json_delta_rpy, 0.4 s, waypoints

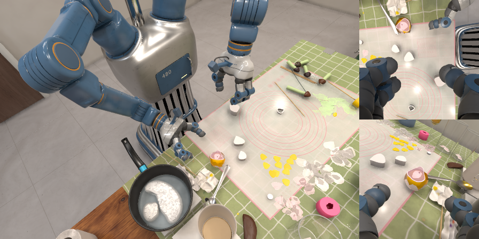R 485 -173 76, 89 31 -32, 40 -87 27, 90, tips 0 -48 116, 15 83 108, -15 46 118. L 506 -32 224, 7 -31 -95, -99 7 -9, 50, tips 0 37 116, 15 -36 117, -15 -36 117. Camera 781 -370 681, -53 29 -80, 64 75 -15

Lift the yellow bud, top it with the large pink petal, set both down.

{"right": {"position": {"x": -24.0, "y": -8.4, "z": 27.6}, "thumb": {"thumb_x": 0.0, "thumb_y": -0.5, "thumb_z": -0.1}, "index": {"index_x": 0.0, "index_y": -0.1, "index_z": -0.4}, "middle": {"middle_x": 0.3, "middle_y": -0.4, "middle_z": -0.3}}, "left": {"position": {"x": 0.0, "y": 0.1, "z": 0.0}, "thumb": {"thumb_x": 0.0, "thumb_y": -0.5, "thumb_z": -0.1}, "index": {"index_x": 0.0, "index_y": 0.0, "index_z": 0.3}, "middle": {"middle_x": 0.0, "middle_y": -0.1, "middle_z": -0.1}}}
